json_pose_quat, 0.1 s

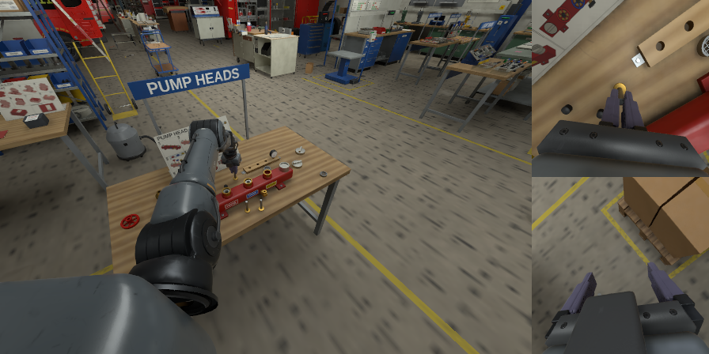R 349 -219 853, 48 0 -88, 0 -100 0, 94. L 45 911 892, 4 15 -99, 97 -26 0, 11. Base. Head 86 43. Camera 166 83 1609, 5 73 -68, 100 -7 0
{"right": {"position": [0.349, -0.219, 0.853], "rotation": [0.002, -0.969, 0.000, -0.245], "gripper": 0.094}, "left": {"position": [0.045, 0.911, 0.892], "rotation": [0.046, -0.792, -0.606, -0.061], "gripper": 0.011}, "base": [0.000, 0.000, 0.000], "head": [1.499, 0.753]}

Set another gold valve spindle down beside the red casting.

{"left": {"position": [0.045, 0.911, 0.893], "gripper": 0.000}}
